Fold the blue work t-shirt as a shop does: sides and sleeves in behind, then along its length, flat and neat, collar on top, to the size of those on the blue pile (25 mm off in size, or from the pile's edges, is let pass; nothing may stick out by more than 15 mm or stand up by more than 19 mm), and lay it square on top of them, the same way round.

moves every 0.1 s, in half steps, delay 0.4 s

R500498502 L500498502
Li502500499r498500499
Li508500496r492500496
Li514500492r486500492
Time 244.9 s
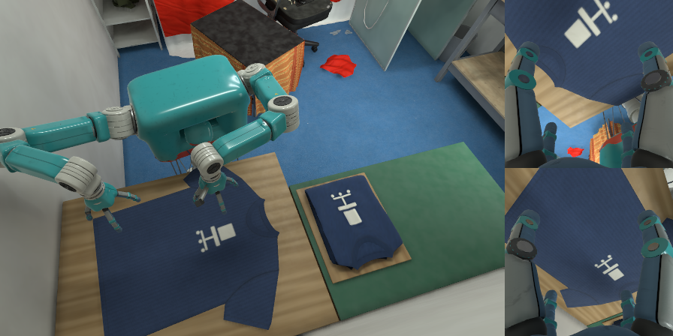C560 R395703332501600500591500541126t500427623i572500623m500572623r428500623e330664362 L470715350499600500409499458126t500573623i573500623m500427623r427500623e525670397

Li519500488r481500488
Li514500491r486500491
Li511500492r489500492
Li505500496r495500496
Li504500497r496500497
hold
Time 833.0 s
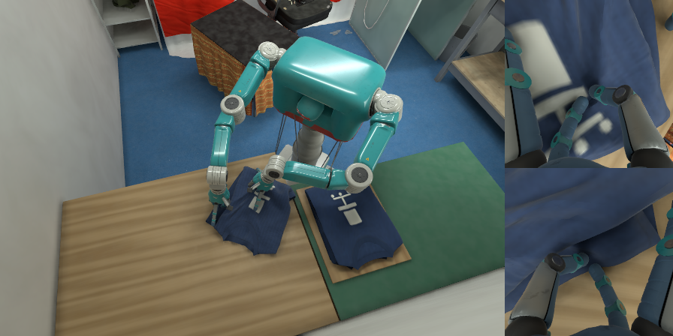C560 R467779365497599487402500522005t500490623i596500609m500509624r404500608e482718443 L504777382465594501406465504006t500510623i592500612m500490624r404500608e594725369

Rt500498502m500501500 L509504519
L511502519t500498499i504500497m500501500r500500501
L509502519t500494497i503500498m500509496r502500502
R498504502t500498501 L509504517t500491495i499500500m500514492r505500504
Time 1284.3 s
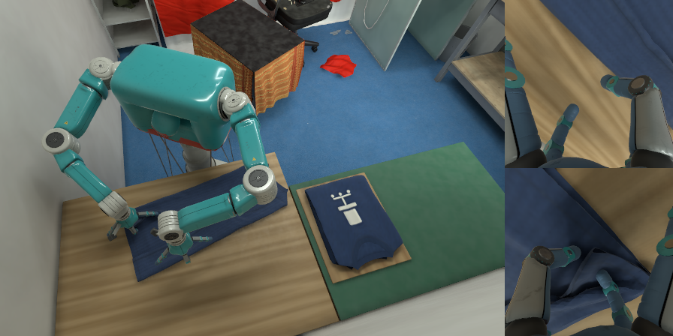C560 R382778344500600500455500589029t500479623i596500608m500521623r404500609e332706394 L441753310501599489455511589040t500527623i597500608m500473623r404500609e506688344

Rt500505500m500495500
Rt500505500m500495500
Rt500505500m500495500
Rt500505500m500494500
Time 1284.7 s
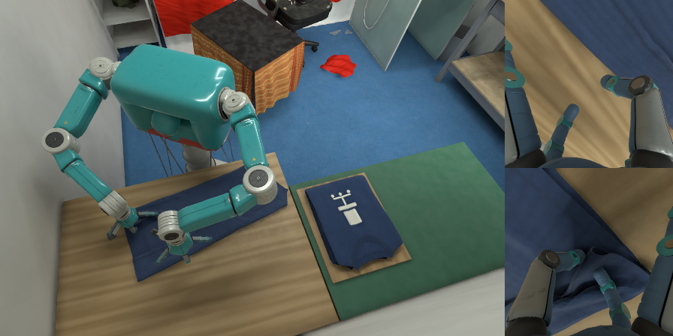C560 R382778344500600499456500590017t500485623i596500608m500516623r404500609e332706394 L441753310501599489455511589040t500527623i597500608m500473623r404500609e506688344

Rt500505500m500494500
Rt500506499m500493499
Rt500506499m500492500
Rt500507499m500491501
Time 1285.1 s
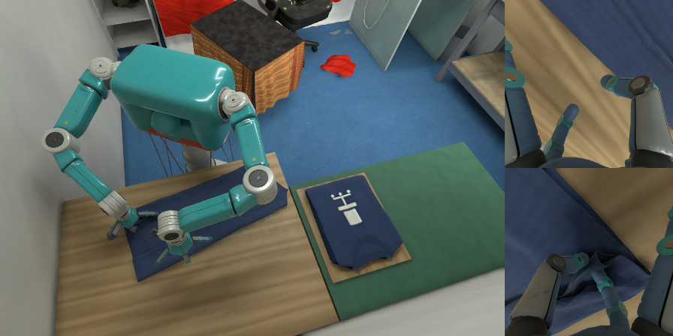C560 R382778344500600499456500590006t500491623i596500608m500511624r404500609e332706394 L441753310501599489455511589040t500527623i597500608m500473623r404500609e506688344

Rt500515491i498500502m500478486r502500502
R500496500t500528479i495500504m500460466r504500503
R498490498t500537466m500450445r505500504
R497482496t500535468i495500504m500449447r505500504
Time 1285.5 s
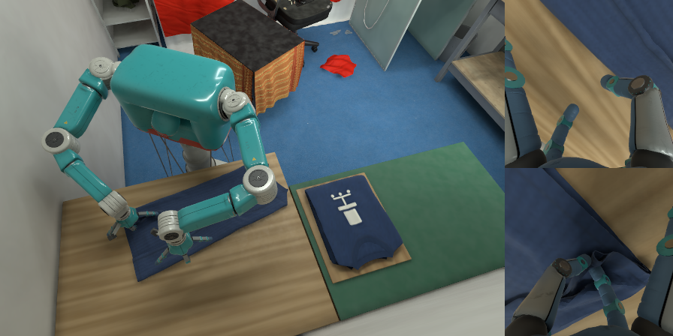C560 R382778344500600499456500590001t500494625i596500608m500509626r404500609e332706394 L441753310501599489455511589040t500527623i597500608m500473623r404500609e506688344

R497480496i495500504r505500504
R499480496i495500504r505500504
R499484496i494500504m500450446r506500504
R500490498i494500504r506500504
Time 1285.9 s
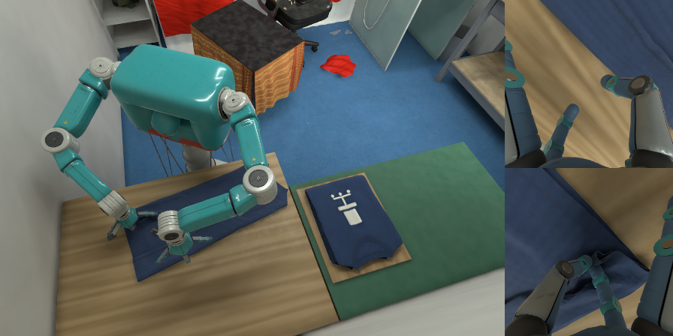C560 R382777344500600499456500590000t500496625i593500612m500508627r407500611e332706394 L441753310501599489455511589040t500527623i597500608m500473623r404500609e506688344

Ri494500504r506500503
Ri494500503r506500503
Rr506500503
Rr505500503
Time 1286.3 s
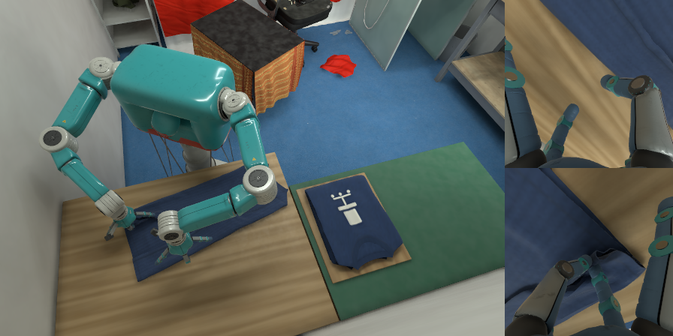C560 R381773343500600500456500590000t500496625i587500616m500507627r413500616e332704394 L441753310501599489456511589040t500527623i597500608m500473623r404500609e506688344

Ri496500502r504500502
R500496498i496500502r503500502
R497496496r502500501
R497494490
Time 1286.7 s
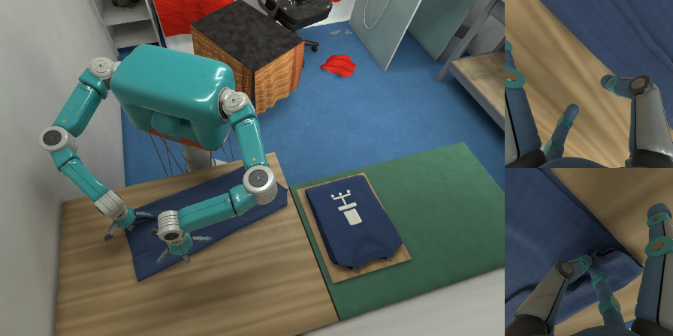C560 R381773343500600499456500590000t500496625i579500620m500507627r421500620e332703394 L441753310501599489456511589040t500527623i597500608m500473623r404500609e506688344

R496494486
R495494482500500498500
R497496480
R499496482
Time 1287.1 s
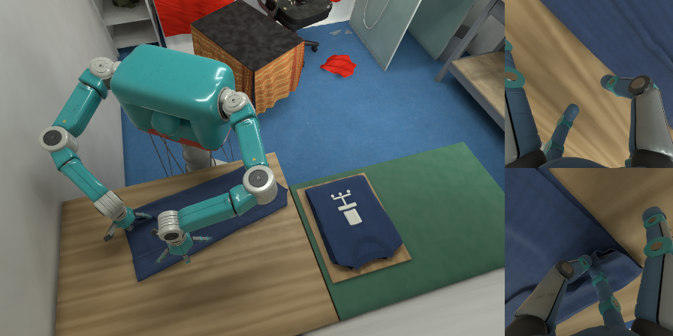C560 R381773342500600499455500590000t500496625i576500622m500507627r424500622e332703394 L441753310501599489455511589040t500527623i597500608m500473623r404500609e506688344

R501498482
R503500481
R506502483
R505502481
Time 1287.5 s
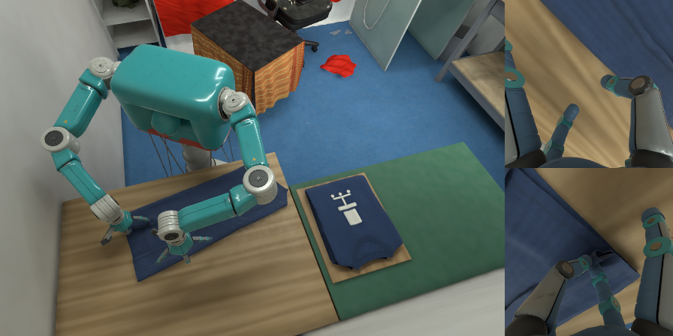C560 R380772338501600500456501590000t500496625i576500622m500507627r425500622e334703393 L441753310501599489455511589040t500527623i597500608m500473623r404500609e506688344

R505504481
R506506483
R506506487
R505504493
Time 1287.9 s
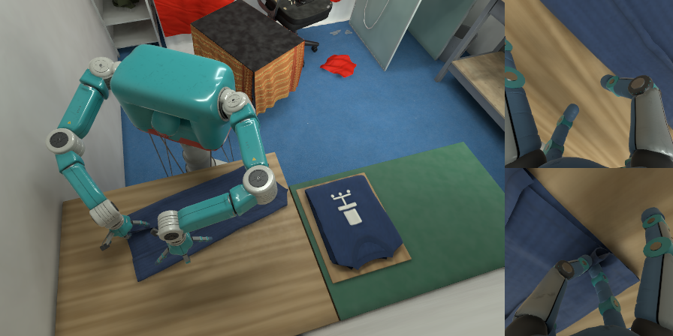C560 R381773333501600500456501590000t500496625i576500622m500507627r425500622e340704391 L441753310501599489455511589040t500527623i597500608m500473623r404500609e506688344

R503500495
hold
hold
hold
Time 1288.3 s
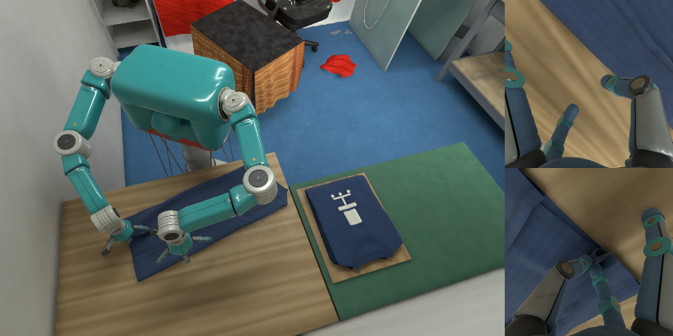C560 R382775330501600500455500590000t500496625i576500622m500507627r425500622e344705391 L441753310501599489455511589040t500527623i597500608m500473623r404500609e506688344

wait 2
Rt500533470i501500500m500452450r499500499
Rt500518484i508500496m500467472r492500496
Rt500494496i512500493m500494490r486500492
Rt500481499i516500489m500517496r482500488
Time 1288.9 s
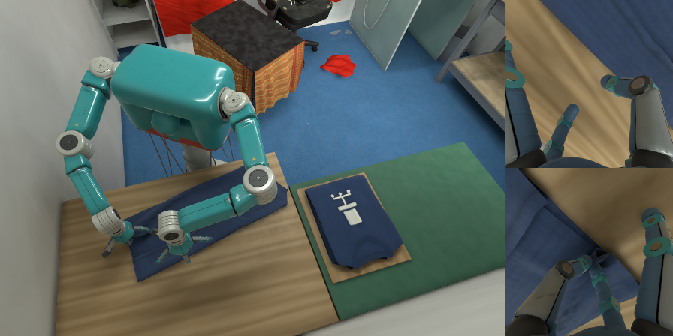C560 R382775329501600500456501590000t500496625i576500622m500507627r425500622e346706391 L441753310501599489455511589040t500527623i597500608m500473623r404500609e506688344

Rt500479500i514500490m500520497r486500490
Rt500483501i509500493m500522500
Rt500494500i505500496m500510500
Rt500500501m500503501
Rt500502500m500499501r499500499
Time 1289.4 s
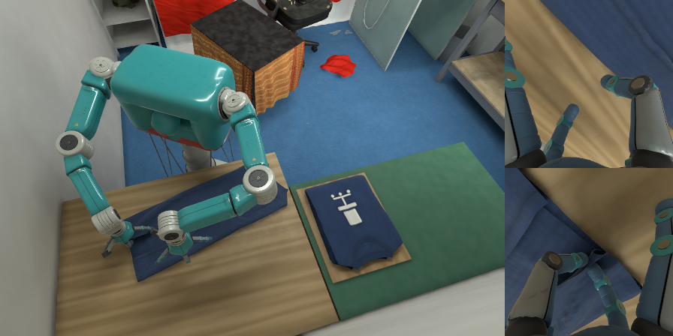C560 R382775329501600500456501590013t500484623i589500614m500511622r410500613e346706391 L441753310501599489455511589040t500527623i597500608m500473623r404500609e506688344

hold
hold
hold
hold
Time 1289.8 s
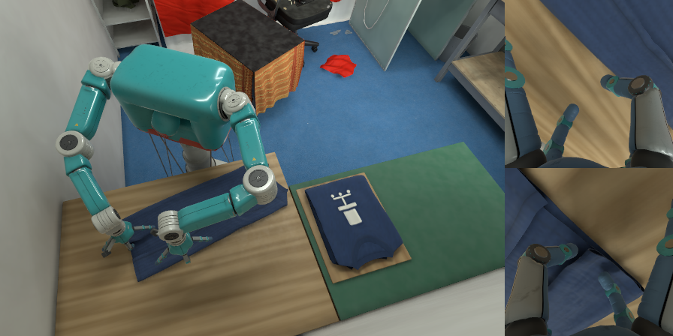C560 R382775329501600500456501590038t500474623i596500609m500526623r404500609e346706391 L441753310501599489455511589040t500527623i597500608m500473623r404500609e506688344

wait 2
R502492500
R502484500
R502474500500500502500
R500470502
R499472506
R496476515
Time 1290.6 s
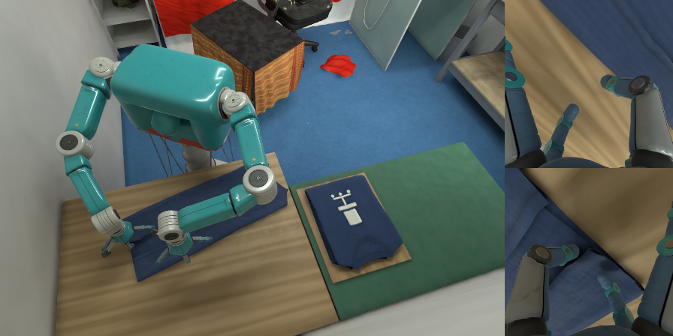C560 R382774329501600500456501590035t500476623i596500609m500524623r404500608e346705390 L441753310501599489455511589040t500527623i597500608m500473623r404500609e506688344

R492478529
R490482540
R485486547502500500500
R483490549
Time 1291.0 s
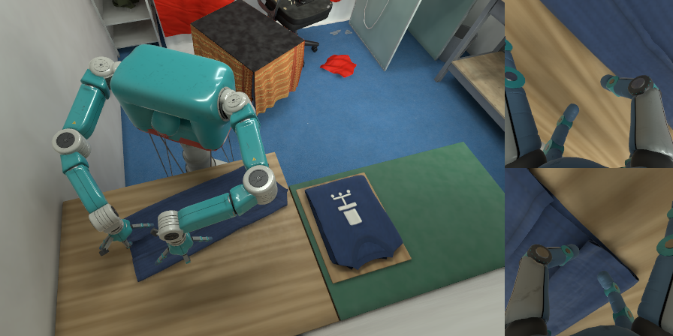C560 R382769330500600500456500590035t500476623i596500609m500524623r404500608e345702390 L441753310501599489455511589040t500527623i597500608m500473623r404500609e506688344

R483494547
R484496543
R484498541
R483500537
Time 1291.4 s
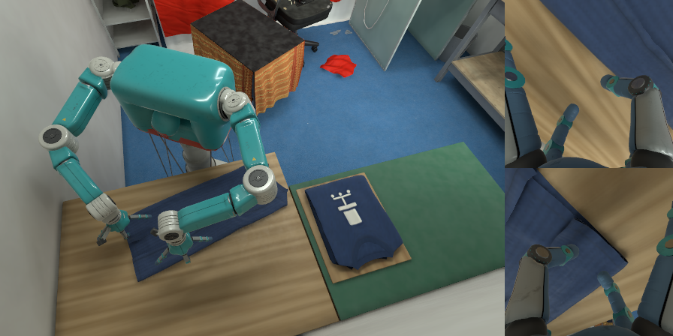C560 R379766338500600500455500590035t500476623i596500609m500524623r404500608e335700392 L441753310501599489456511589040t500527623i597500608m500473623r404500609e506688344

R484502531
R487502524
R492502517
R498500510
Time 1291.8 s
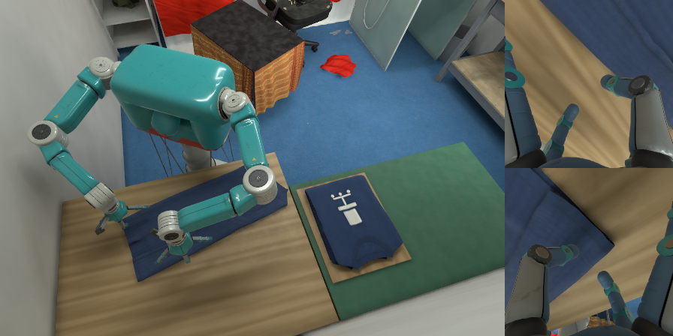C560 R375766347500600500455500590035t500476623i596500609m500524623r404500608e325699396 L441753310501599489455511589040t500527623i597500608m500473623r404500609e506688344

hold
hold
R499496504 L496498503t500498500m500502500
R497496507 L489498506t500497499m500506498
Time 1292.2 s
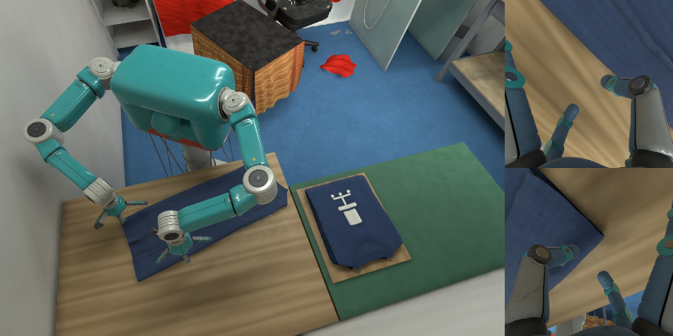C560 R373767352500600500455500590035t500476623i596500609m500524623r404500608e320699399 L441753310501599489455511589040t500527623i597500608m500473623r404500609e506688344

R496496511 L479500507502500500500t500490496i498500502m500515494r502500502
R494496513 L469500509t500497499i499500500m500505498r501500500
R494494515 L459504510502500502500t500494498i498500502m500509497r502500502
R494494517 L449506514504500501500t500505502i501500499m500492503r498500498
R494494517 L445508512504500501500t500504502i503500497
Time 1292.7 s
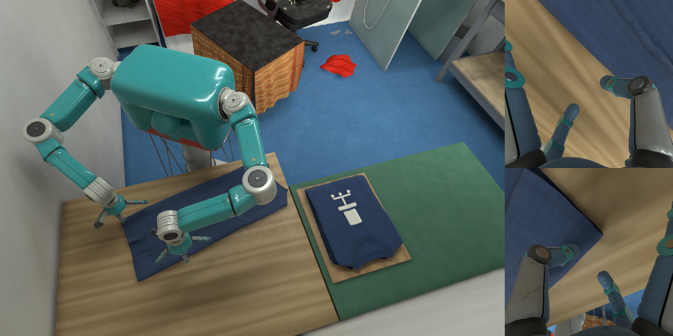C560 R373767352500600500455500589035t500476623i596500609m500524623r404500608e319699399 L440753310501599489455511589037t500525623i597500608m500475623r404500609e505688344

R492496515 L443510509504500501500i503500497m500492503r497500497
R494496515500498500500 L442512507504500499500
R494494515 L442514507504500499500i503500497
R496494513 L444514504504500501500r498500498
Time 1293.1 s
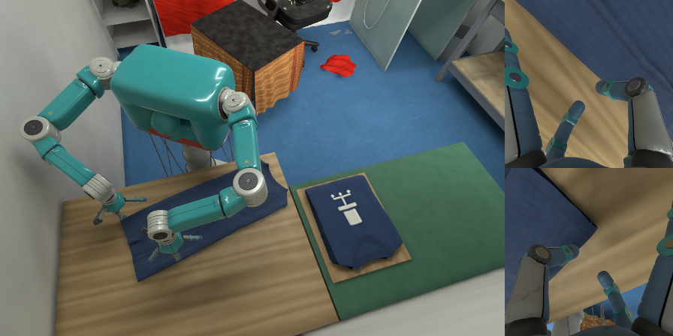C560 R371766355500600500455500589035t500476623i596500609m500524623r404500608e316698401 L430755313501600492455507589026t500521622i594500611m500481621r406500611e495691342

R497496507 L443514500504500501500
L445516498504500501500
R500498502 L447516496504500501500
L446516494r498500498
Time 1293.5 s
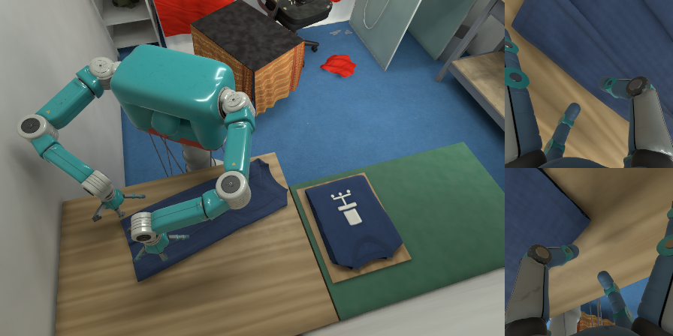C560 R370765358500600500455500589035t500476623i596500609m500524623r404500608e314698402 L418758314501600495455505589034t500524623i594500610m500476623r406500611e485693342

L448518492
L450522489
L454522487r498500498
L460518490
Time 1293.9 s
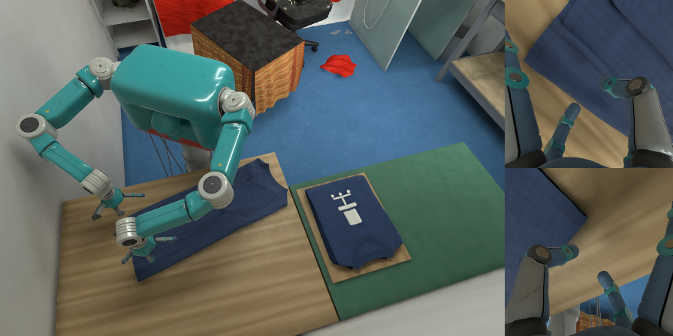C560 R369765359500600500455500589035t500476623i596500609m500524623r404500608e313698403 L406762314500600500455500589035t500524623i594500610m500476623r406500611e471697344

L470512490
L481506493r498500498
L489502496
L496500499r498500498
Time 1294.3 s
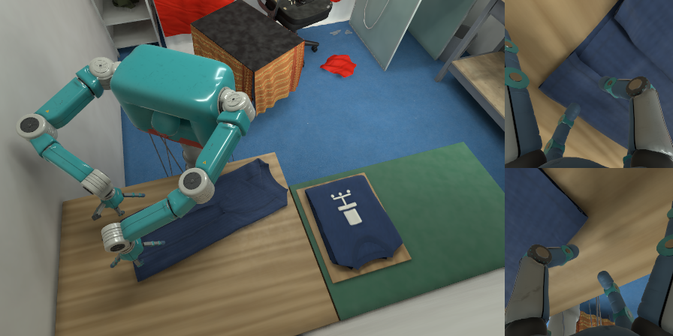C560 R369765359500600500455500589035t500476623i596500609m500524623r404500608e313698403 L395768311500600500455500590035t500524623i594500610m500476623r407500612e454701351

Lr498500498
hold
Lr497500497
hold
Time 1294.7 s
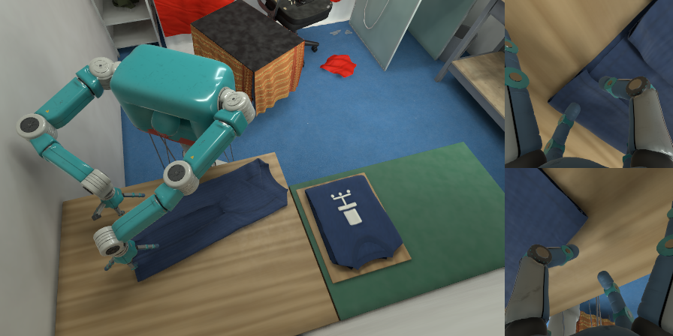C560 R369765359500600500455500589035t500476623i596500609m500524623r404500608e313698403 L390770310500600500455500589035t500524623i594500610m500476623r409500613e441704360

L502502500498500502500
L502508500497500505500
L502510502497500505500
L500508502499500504500
L500508502499500506500
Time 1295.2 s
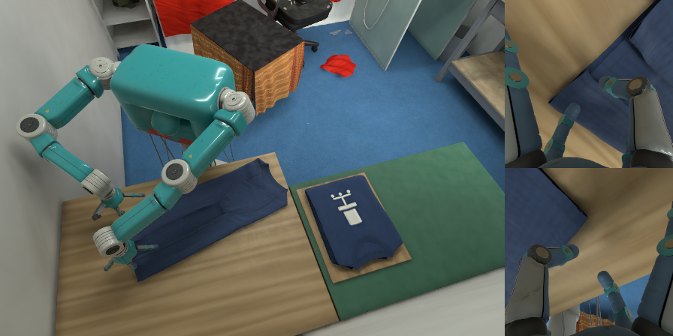C560 R369765359500600500455500589035t500476623i596500609m500524623r404500608e313698403 L390771310499600500455500589035t500524623i594500610m500476623r410500614e442704359

L502508502497500507500
L504508501497500505500
L500508500497500505500
L500506502
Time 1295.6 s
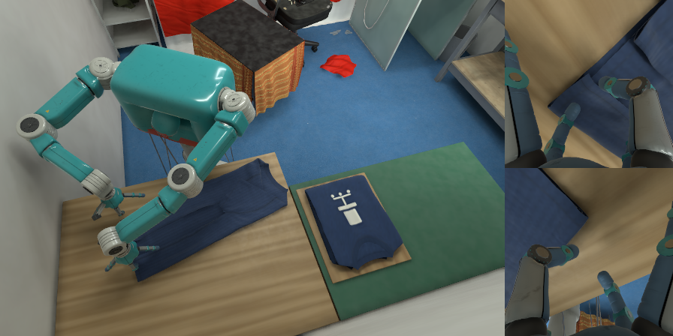C560 R369765359500600500455500589035t500476623i596500609m500524623r404500608e313698403 L390773309496600498455500589035t500524623i594500610m500476623r410500614e446705356

L500502502
L502500502
L500500502
L500500500
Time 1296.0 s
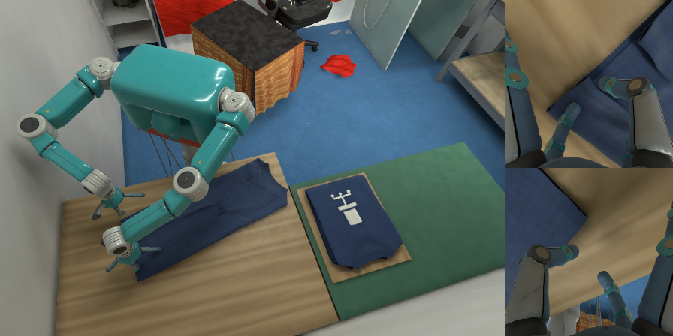C560 R369765359500600500455500589035t500476623i596500609m500524623r404500608e313698403 L390775309493600496455501589035t500524623i594500610m500476623r410500614e451706354

L500500502
L500500502
L500502502
hold
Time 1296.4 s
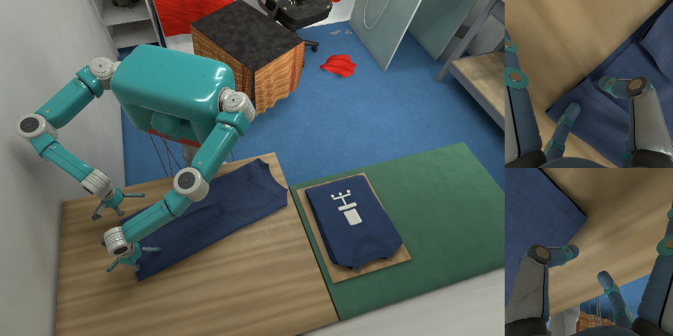C560 R369765359500600500455500589035t500476623i596500609m500524623r404500608e313698403 L390776309493600496455501589035t500524623i594500610m500476623r410500614e451707354

L500500502
L502500502
L500502502
hold
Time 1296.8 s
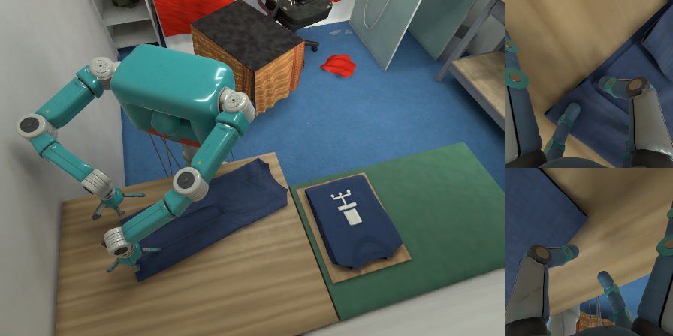C560 R369765359500600500455500589035t500476623i596500609m500524623r404500608e313698403 L390777309493600496455501589035t500524623i594500610m500476623r410500614e450707354

L500500502
L500500502
L500502502
hold
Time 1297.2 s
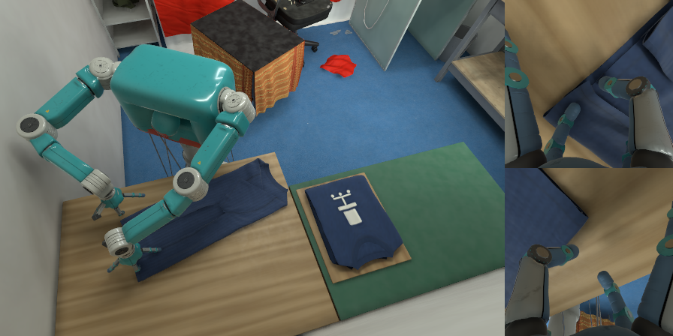C560 R369765359500600500455500589035t500476623i596500609m500524623r404500608e313698403 L390778309493600496455501589035t500524623i594500610m500476623r410500614e450708354

L500496502
hold
hold
hold
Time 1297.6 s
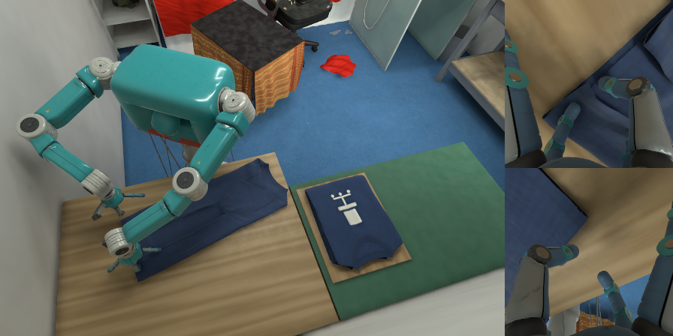C560 R369765359500600500455500589035t500476623i596500609m500524623r404500608e313698403 L390779309493600496455501589035t500524623i594500610m500476623r410500614e450708355

Lm500499500
hold
Lt500499500i502500498m500501500r494500494
L502498500502500500500t500496500m500504500
L502496500503500495500
Lt500496500m500504500
Lt500496500m500504500
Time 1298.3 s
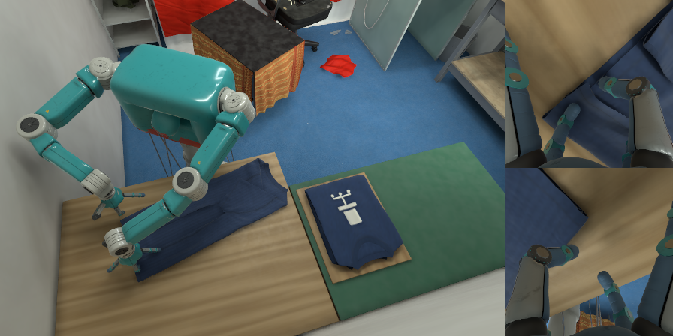C560 R369765359500600500455500589035t500476623i596500609m500524623r404500608e313698403 L390779309493600496455501589035t500524623i594500610m500475623r410500614e450708355

Lt500496500m500504500
Lt500496500m500505500
Lt500496500m500505500
Lt500496500m500505500
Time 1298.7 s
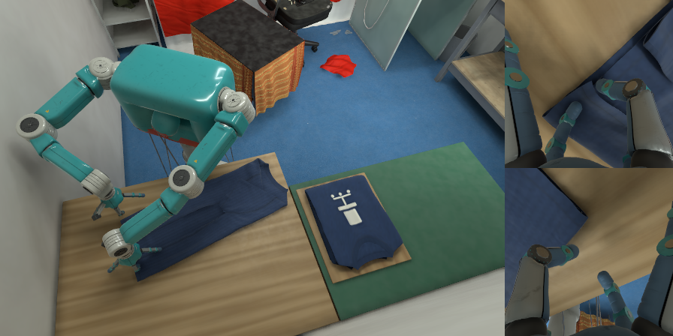C560 R369765359500600500455500589035t500476623i596500609m500524623r404500608e313698403 L390779309495600497455500589027t500520623i594500611m500479623r408500612e446708357

Lt500496500m500505500
Lt500496500m500505500
Lt500495500m500505500
Lt500495500m500506500
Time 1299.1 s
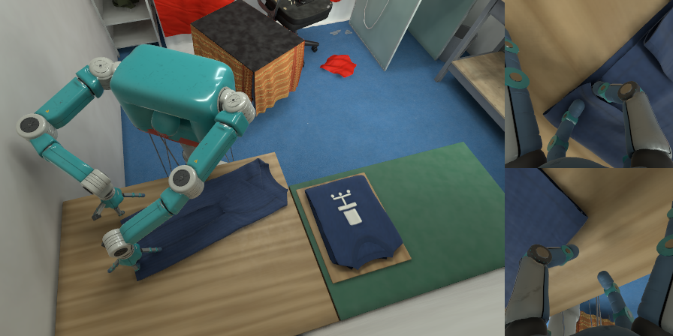C560 R369765359500600500455500589035t500476623i596500609m500524623r404500608e313698403 L390779309495600497455500589017t500515623i594500611m500484623r408500612e446708357

Lt500495500m500506499
Lt500495500m500506499
Lt500495500m500506499
Lt500495500m500507501
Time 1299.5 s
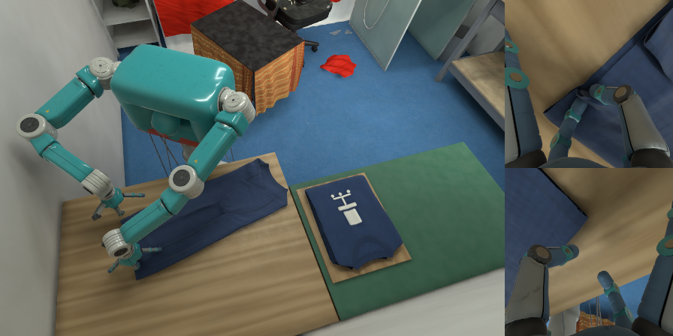C560 R369765359500600500455500589035t500476623i596500609m500524623r404500608e313698403 L390779309495600497455500589008t500510623i594500611m500489624r408500612e447708357

L500494502t500493499m500508501
L500492502t500487493i502500498m500517490r497500497
L499488504t500473481i499500500m500535471r499500499
L499484506t500463468i497500503m500548450r502500501
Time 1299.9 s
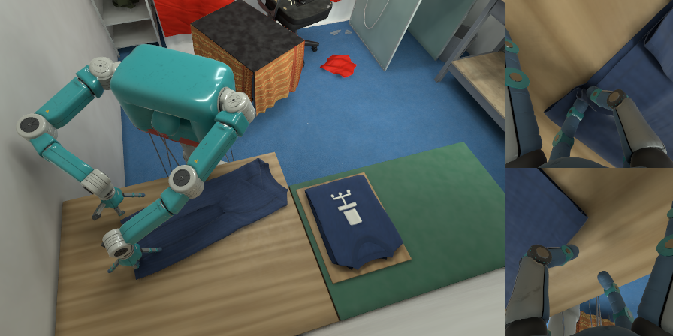C560 R369765359500600500455500589035t500476623i596500609m500524623r404500608e313698403 L390778309495600497455500589001t500506624i594500611m500491625r408500612e447708357

L501482506t500464467i495500504m500549448r503500503
L501484504i495500503r504500503
Li496500503
L500494502i495500503r502500502
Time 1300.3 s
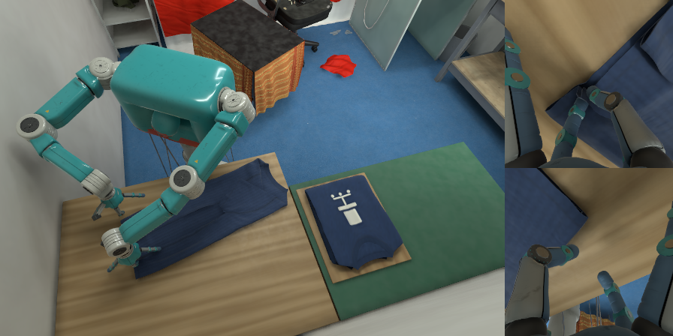C560 R369765359500600500455500589035t500476623i596500609m500524623r404500608e313698403 L390777309495600497455500589000t500505625i592500612m500492626r409500613e447707356

Li494500503r503500502
L500496502i496500502r502500501
Li496500502
Li495500503
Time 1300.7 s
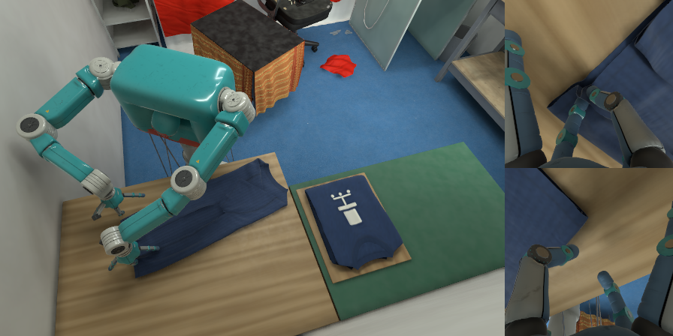C560 R369765359500600500455500589035t500476623i596500609m500524623r404500608e313698403 L390775310495600497455500589000t500506625i587500616m500493627r413500616e449706355

hold
Li496500502
hold
L499496504
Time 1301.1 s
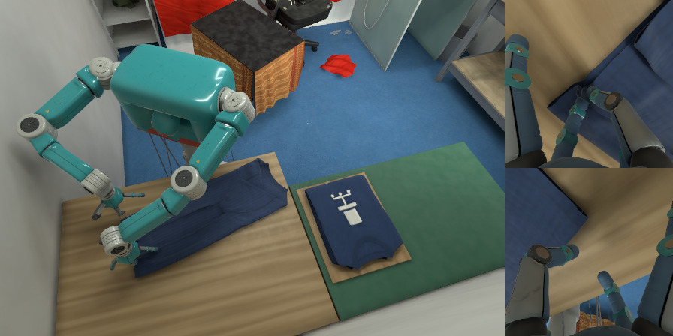C560 R369765359500600500455500589035t500476623i596500609m500524623r404500608e313698403 L390775310495600497455500589000t500506625i581500619m500493627r419500620e449706355

Li499500500
L495494509502500500500
L494494513
L492494513
L492496513500500498500
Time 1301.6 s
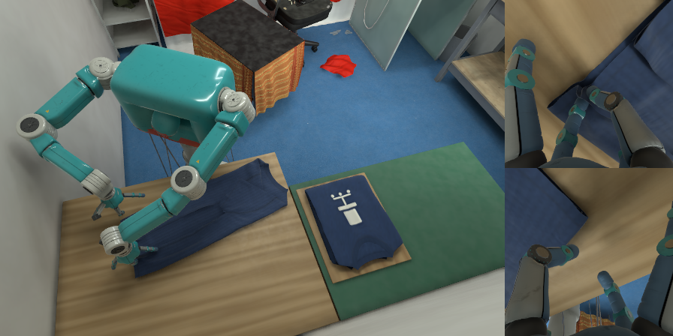C560 R369765359500600500455500589035t500476623i596500609m500524623r404500608e313698403 L390774310495600497455500589000t500506625i576500622m500493627r419500620e449706355

L492498515
L494500515
L496502515
L494504515
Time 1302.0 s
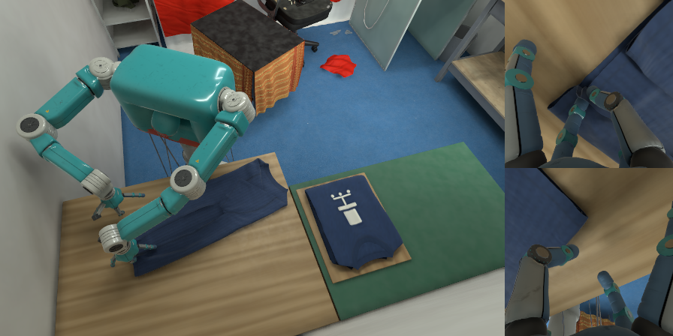C560 R369765359500600500455500589035t500476623i596500609m500524623r404500608e313698403 L388774312495600498455499589000t500506625i575500622m500493627r419500620e448705355

L496504511
L497502509
hold
L500498502
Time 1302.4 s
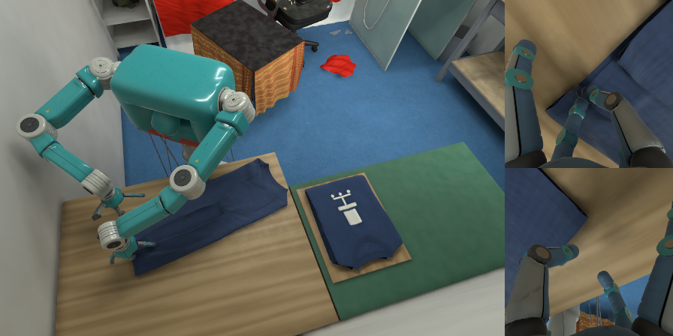C560 R369765359500600500455500589035t500476623i596500609m500524623r404500608e313698403 L387774315496600498455500590000t500506625i576500622m500493627r419500620e448705355

hold
hold
hold
hold
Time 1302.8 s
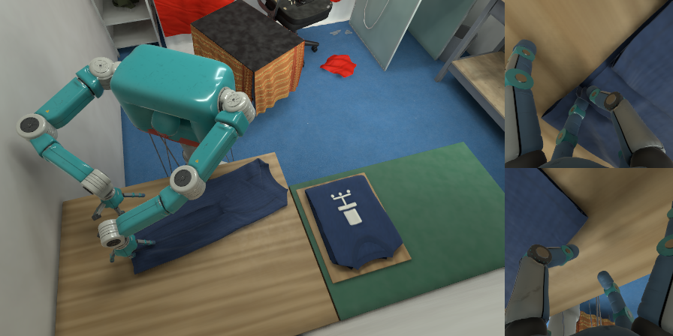C560 R369765359500600500455500589035t500476623i596500609m500524623r404500608e313698403 L386776316496600498455500590000t500506625i576500622m500493627r419500620e448706355

Lt500471475i504500498m500541461
Lt500492490i513500493m500519483r492500495
Lt500517499i515500491m500489496r486500490
Lt500518498i514500491m500481497r488500491
Lt500520500i510500492m500478499r493500495
Lt500509500i507500494m500486501r496500496
Lt500502500m500495501r496500496
hold
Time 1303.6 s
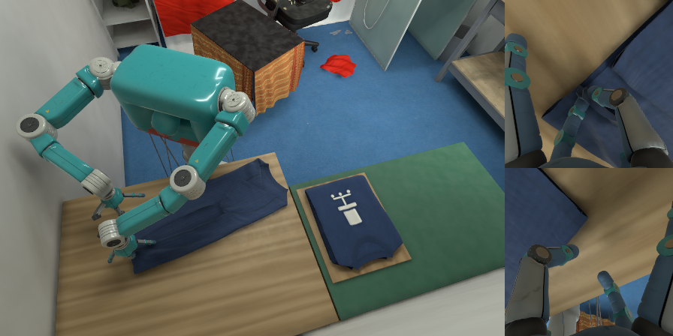C560 R369765359500600500455500589035t500476623i596500609m500524623r404500608e313698403 L386776316496600498455500590001t500508622i585500617m500494623r414500617e448706355

hold
Lt500499500
hold
hold
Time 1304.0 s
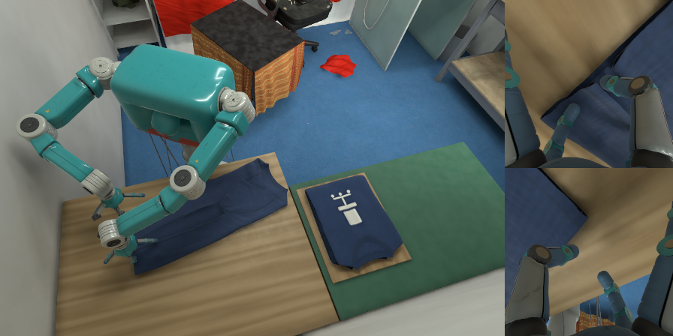C560 R369765359500600500455500589035t500476623i596500609m500524623r404500608e313698403 L386776316496600498455500590038t500526623i595500609m500475623r406500611e448706355

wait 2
L500494502
L500490502
L500480502
L501472504
L502472502498500502500
L504476499
